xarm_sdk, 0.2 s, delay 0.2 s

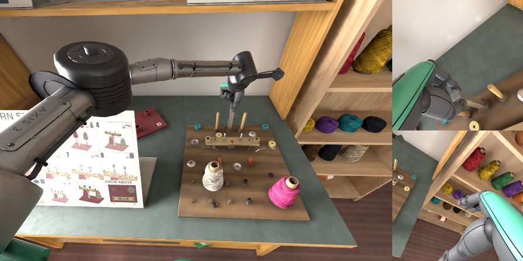R 352 -371 435, 0 1 -100, 100 0 0, 96, tips 15 -12 123, 21 106 124, 4 106 125, -13 107 122, -28 104 102. L 649 -9 145, 0 0 -100, -98 -21 0, 2, tips 15 -34 124, 16 -60 125, 7 -44 68, -9 -40 60, -21 -39 54. Base. Head 12 39. Camera 126 18 508, 70 17 -70, 21 -98 -2
right.set_servo_cartesian([352.4, -371.1, 435.4, -179.9, -0.3, 89.9])
right.set_gripper_position(850)
right.move_thumb(14.9, -12.1, 123.0)
right.move_index(21.1, 105.7, 124.2)
right.move_middle(4.0, 106.4, 125.3)
right.move_ring(-12.5, 106.7, 121.6)
right.move_little(-28.1, 104.4, 102.2)
left.set_servo_cartesian([649.4, -9.5, 145.3, 180.0, 0.2, -78.0])
left.set_gripper_position(21)
left.move_thumb(15.2, -34.3, 124.1)
left.move_index(15.7, -59.6, 124.9)
left.move_middle(6.6, -43.7, 67.8)
left.move_ring(-9.5, -40.2, 60.2)
left.move_little(-21.0, -39.5, 54.5)
base.move(0.0, 0.0, 0.0)
head.move(12.3, 38.7)

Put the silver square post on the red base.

right.set_servo_cartesian([352.2, -370.9, 435.5, -179.9, -0.3, 89.9])
right.move_thumb(14.9, -12.0, 123.1)
right.move_index(21.1, 105.6, 124.2)
right.move_ring(-12.6, 106.7, 121.6)
left.set_servo_cartesian([649.3, -9.7, 162.3, 180.0, 0.2, -78.0])
left.set_gripper_position(0)
left.move_thumb(17.1, -53.3, 117.4)
left.move_index(18.6, -42.1, 118.1)
left.move_middle(6.6, -43.7, 63.9)
left.move_ring(-10.4, -41.1, 57.2)
left.move_little(-21.0, -40.6, 52.3)
base.move(0.1, -0.1, 0.0)
head.move(12.4, 38.7)
